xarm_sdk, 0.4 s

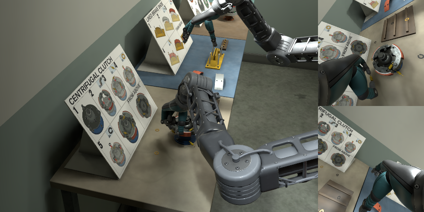R 573 -278 259, 0 0 -100, 100 0 0, 96, tips 15 -12 123, 21 106 124, 4 106 125, -13 107 122. L 566 70 73, 4 28 -96, -74 65 16, 14, tips 18 -26 107, 18 -66 109, 6 -44 66, -10 -41 59. Base. Camera 290 990 802, 28 -79 -55, -94 -34 1
right.set_servo_cartesian([573.5, -278.0, 259.4, 180.0, 0.1, 90.0])
right.set_gripper_position(850)
right.move_thumb(14.9, -12.0, 123.1)
right.move_index(21.1, 105.6, 124.2)
right.move_middle(3.9, 106.3, 125.3)
right.move_ring(-12.6, 106.7, 121.6)
left.set_servo_cartesian([565.8, 70.4, 72.7, 170.7, 13.6, -133.5])
left.set_gripper_position(120)
left.move_thumb(17.8, -26.2, 106.8)
left.move_index(17.7, -66.0, 108.6)
left.move_middle(6.4, -43.5, 66.1)
left.move_ring(-9.9, -41.5, 58.9)
base.move(0.0, 0.0, 0.0)

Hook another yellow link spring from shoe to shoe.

right.set_servo_cartesian([573.5, -277.7, 259.5, 180.0, 0.0, 90.0])
left.set_servo_cartesian([581.7, 27.8, 96.9, 176.0, -2.7, -143.3])
left.set_gripper_position(0)
left.move_thumb(17.5, -28.0, 105.4)
left.move_index(18.0, -61.8, 106.6)
left.move_middle(6.4, -43.5, 66.0)
